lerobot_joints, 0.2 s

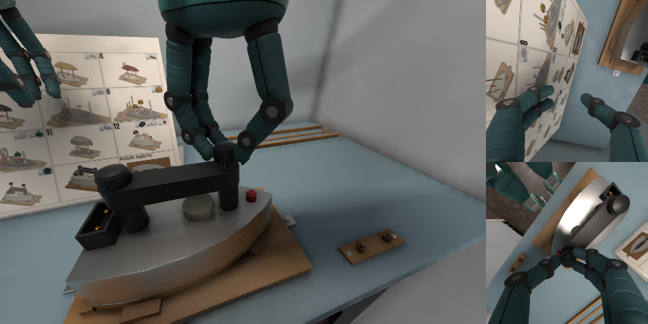R joints 119 43 -95 117 -74 68 -141, 343 -17 155, -1 1 -100, 60 80 0, 15, tips 0 -16 145, 12 16 146, -12 15 146. L joints 106 71 -88 101 -75 83 -109, 476 242 192, 0 0 -100, -93 -36 -1, 40, tips 0 30 146, 12 -27 146, -12 -28 147. Torso joints 472. Base. Head -8 32. Camera 196 -12 226, 84 -12 -53, -14 -99 0
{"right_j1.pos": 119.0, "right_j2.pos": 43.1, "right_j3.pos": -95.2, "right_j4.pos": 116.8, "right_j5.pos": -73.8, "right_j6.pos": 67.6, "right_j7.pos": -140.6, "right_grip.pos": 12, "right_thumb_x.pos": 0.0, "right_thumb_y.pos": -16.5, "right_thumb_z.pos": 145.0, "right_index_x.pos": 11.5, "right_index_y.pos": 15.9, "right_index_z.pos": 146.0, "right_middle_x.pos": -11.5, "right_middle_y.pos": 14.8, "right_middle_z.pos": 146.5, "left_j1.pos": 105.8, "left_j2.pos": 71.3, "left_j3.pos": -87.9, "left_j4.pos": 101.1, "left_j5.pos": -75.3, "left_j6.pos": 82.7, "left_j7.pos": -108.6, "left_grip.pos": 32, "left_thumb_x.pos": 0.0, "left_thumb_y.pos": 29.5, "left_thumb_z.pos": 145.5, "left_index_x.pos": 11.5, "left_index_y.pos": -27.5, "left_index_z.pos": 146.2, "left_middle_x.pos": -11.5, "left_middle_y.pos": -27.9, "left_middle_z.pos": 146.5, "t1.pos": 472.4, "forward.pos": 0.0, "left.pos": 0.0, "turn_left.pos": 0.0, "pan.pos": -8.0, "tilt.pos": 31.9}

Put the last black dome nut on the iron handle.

{"right_j1.pos": 118.8, "right_j2.pos": 43.0, "right_j3.pos": -95.4, "right_j4.pos": 116.8, "right_j5.pos": -74.1, "right_j6.pos": 67.5, "right_j7.pos": -140.5, "right_grip.pos": 0, "right_thumb_x.pos": 0.0, "right_thumb_y.pos": -2.6, "right_thumb_z.pos": 139.1, "right_index_x.pos": 11.5, "right_index_y.pos": 6.2, "right_index_z.pos": 143.1, "right_middle_x.pos": -11.5, "right_middle_y.pos": 4.0, "right_middle_z.pos": 142.6, "left_j1.pos": 105.8, "left_j2.pos": 71.3, "left_j3.pos": -87.9, "left_j4.pos": 101.1, "left_j5.pos": -75.3, "left_j6.pos": 82.7, "left_j7.pos": -108.6, "left_grip.pos": 32, "left_thumb_x.pos": 0.0, "left_thumb_y.pos": 29.9, "left_thumb_z.pos": 145.4, "left_index_x.pos": 11.5, "left_index_y.pos": -27.6, "left_index_z.pos": 146.2, "left_middle_x.pos": -11.5, "left_middle_y.pos": -28.0, "left_middle_z.pos": 146.5, "t1.pos": 472.4, "forward.pos": 0.0, "left.pos": 0.0, "turn_left.pos": 0.0, "pan.pos": -8.1, "tilt.pos": 31.8}
